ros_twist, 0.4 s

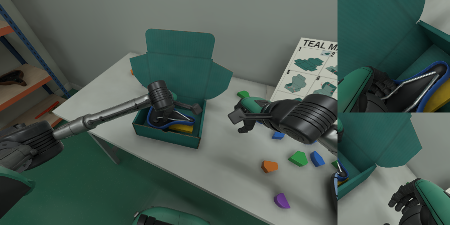R 437 -130 138, 9 1 -100, 98 17 9, 30, tips 15 24 124, 21 69 125, 4 69 125, -12 70 122, -28 72 109. L 489 118 63, 0 17 -99, -100 6 1, 41, tips 15 -16 124, 21 -72 125, 4 -73 125, -13 -81 121, -27 -88 110. Base. Head 13 43. Camera 135 19 509, 62 17 -77, 22 -97 -3

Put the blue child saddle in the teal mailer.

right_twist: {linear: {x: 0.000, y: 0.000, z: 0.000}, angular: {x: 0.00, y: 0.00, z: 0.00}}
right_gripper: {position: 0.030}
right_thumb: {thumb_x: 0.000, thumb_y: 0.000, thumb_z: 0.000}
right_index: {index_x: 0.000, index_y: 0.000, index_z: 0.000}
right_middle: {middle_x: 0.000, middle_y: 0.000, middle_z: 0.000}
right_ring: {ring_x: 0.000, ring_y: 0.000, ring_z: 0.000}
right_little: {little_x: 0.000, little_y: 0.000, little_z: 0.000}
left_twist: {linear: {x: 0.001, y: -0.001, z: -0.007}, angular: {x: 0.00, y: 0.00, z: 0.00}}
left_gripper: {position: 0.044}
left_thumb: {thumb_x: 0.000, thumb_y: 0.059, thumb_z: 0.012}
left_index: {index_x: 0.003, index_y: -0.032, index_z: 0.005}
left_middle: {middle_x: 0.000, middle_y: -0.021, middle_z: 0.005}
left_ring: {ring_x: 0.000, ring_y: -0.008, ring_z: -0.001}
left_little: {little_x: 0.000, little_y: 0.000, little_z: 0.000}
cmd_vel: {linear: {x: 0.000, y: 0.000}, angular: {z: 0.000}}
head: {pan: 0.00, tilt: 0.00}
